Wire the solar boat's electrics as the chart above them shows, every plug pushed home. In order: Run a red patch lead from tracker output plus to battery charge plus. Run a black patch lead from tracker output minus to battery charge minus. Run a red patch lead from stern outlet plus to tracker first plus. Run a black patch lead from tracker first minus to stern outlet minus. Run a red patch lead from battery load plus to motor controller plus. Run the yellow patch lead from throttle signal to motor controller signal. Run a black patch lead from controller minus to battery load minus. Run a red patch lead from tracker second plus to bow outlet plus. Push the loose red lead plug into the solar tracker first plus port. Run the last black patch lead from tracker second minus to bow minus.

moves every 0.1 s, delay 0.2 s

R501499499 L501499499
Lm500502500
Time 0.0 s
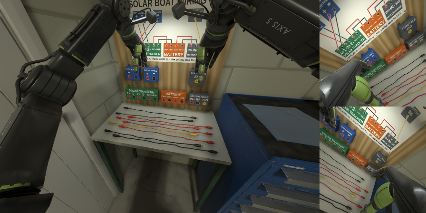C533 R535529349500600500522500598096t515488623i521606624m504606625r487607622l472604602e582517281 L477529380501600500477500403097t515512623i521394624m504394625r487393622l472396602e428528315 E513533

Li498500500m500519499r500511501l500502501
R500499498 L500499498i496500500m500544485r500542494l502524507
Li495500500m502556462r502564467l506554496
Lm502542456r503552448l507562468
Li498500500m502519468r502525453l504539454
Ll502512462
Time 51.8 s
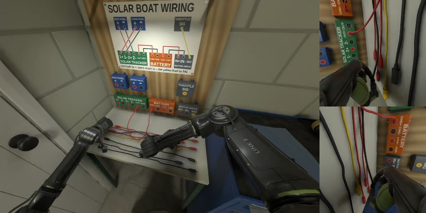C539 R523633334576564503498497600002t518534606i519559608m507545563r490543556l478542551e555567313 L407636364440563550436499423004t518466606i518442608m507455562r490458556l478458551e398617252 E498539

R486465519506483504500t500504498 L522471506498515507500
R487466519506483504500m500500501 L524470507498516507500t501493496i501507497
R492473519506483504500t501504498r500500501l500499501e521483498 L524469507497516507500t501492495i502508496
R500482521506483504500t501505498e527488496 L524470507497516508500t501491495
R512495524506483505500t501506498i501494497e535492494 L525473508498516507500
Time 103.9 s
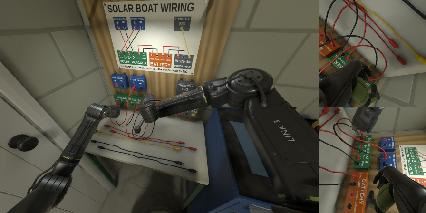C539 R492597369546564561430484570010t518529606i517565608m506544574r490541566l478539559e556538312 L416615379438535571427441465011t518471606i518435608m507456574r490460566l479461559e408612274 E498539

R524520484498516498500e494510502 L489497486505486490500
R524520484497515498500e495510502 L489498487505486490500
R523519484497515498500 L491499488506485490500
R524520484498515498500 L494504492506485490500
R524520484498515498500 L497509497505486490500
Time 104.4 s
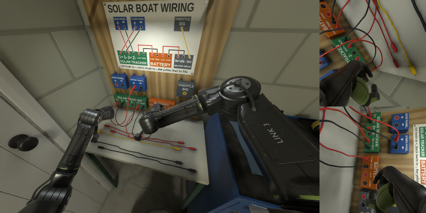C539 R505609360563565542453490587010t518529606i517565608m506544574r490541566l478539559e555543313 L409615371429541557430461441011t518471606i518435608m507456574r490460566l479461559e410618268 E498539

R524520485497515499500 L500512502505486490500
R524520485497515499500 L502515505506486490500
R525519485498516498500e501515501 L503516506506486491500e526509502
R525519484498516498500e500513500 L503516505505486491500e525508503
R524520484497515498500e501511500 L503516505505486490500e514503503
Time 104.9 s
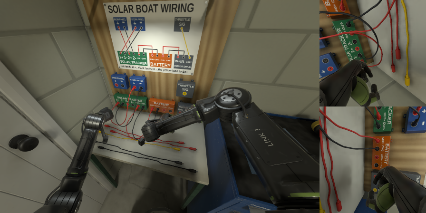C539 R518621351574565519479495598010t518529606i517565608m506544574r490541566l478539559e555553314 L407621370425551541443481420011t518471606i518435608m507456574r490460566l479461559e419623266 E498539

R523519485497514499500e503512500 L502515505506487490500e508501503
R519515488498512499500 L502512504505489492500e507500502
R514510492499508499500 L502508502503493495500e504500502
R507504495500504499500 L501503501502497498500e501499501
L501500499
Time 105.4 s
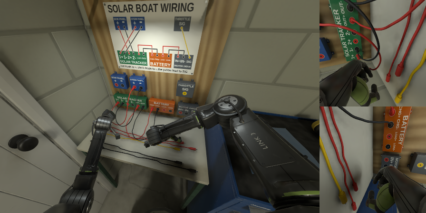C539 R531631342577563495507500600010t518529606i517565608m506544574r490541566l478539559e557559314 L408631373427562528463498407011t518471606i518435608m507456574r490460566l479461559e427625267 E498539

R500499499500500500500
hold
hold
hold
R501507500 L499502500500499500500e497499501
R501515501500501500500 L498506500500498500500e494499501
